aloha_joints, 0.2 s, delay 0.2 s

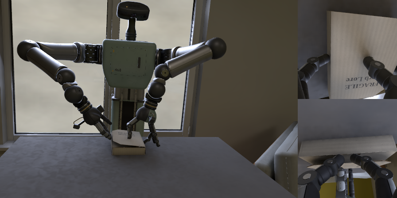R joints 92 43 -111 106 -39 20 -34, 482 -42 880, -12 62 -77, -98 -19 0, 8, tips 0 -14 145, 23 102 129, 0 12 147, -23 103 129. L joints 108 35 -123 116 -47 3 -90, 480 88 874, 7 -29 -95, 19 -94 30, 55, tips 0 36 145, 23 -95 136, 0 -37 147, -23 -91 139. Torso joints 704. Base. Camera 1494 110 1255, -98 1 -19, 0 100 7
[1.877, 0.619, -2.139, 2.031, -0.812, 0.050, -1.572, 0.44, 0.000, 0.036, 0.145, 0.023, -0.095, 0.136, 0.000, -0.037, 0.147, -0.023, -0.091, 0.139, 1.613, 0.746, -1.935, 1.849, -0.679, 0.357, -0.591, 0.07, 0.000, -0.014, 0.145, 0.023, 0.102, 0.129, 0.000, 0.012, 0.147, -0.023, 0.103, 0.129, 0.704, 0.000, 0.000, 0.000]

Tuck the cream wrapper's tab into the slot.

[1.881, 0.575, -2.135, 2.015, -0.843, 0.055, -1.543, 0.44, 0.000, 0.039, 0.145, 0.023, -0.101, 0.130, 0.000, -0.037, 0.147, -0.023, -0.099, 0.133, 1.620, 0.762, -1.937, 1.847, -0.688, 0.371, -0.605, 0.07, 0.000, -0.014, 0.145, 0.023, 0.103, 0.129, 0.000, 0.012, 0.147, -0.023, 0.103, 0.129, 0.704, 0.000, 0.000, 0.000]
